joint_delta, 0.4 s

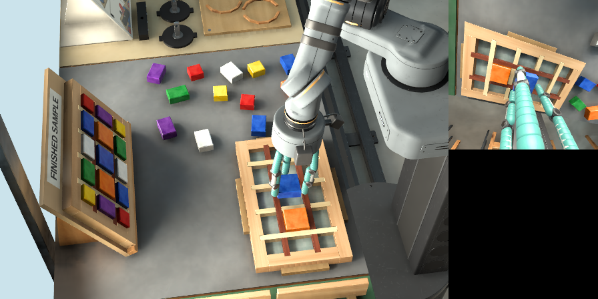R joints 43 -102 27 110 -14 44 -11, 377 202 75, 7 5 -100, 86 -50 3, 59. Torso joints 761. Base. Camera 590 1051 1351, -5 -60 -80, -99 12 -2

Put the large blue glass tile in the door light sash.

R498491509503508485511494 B500500500
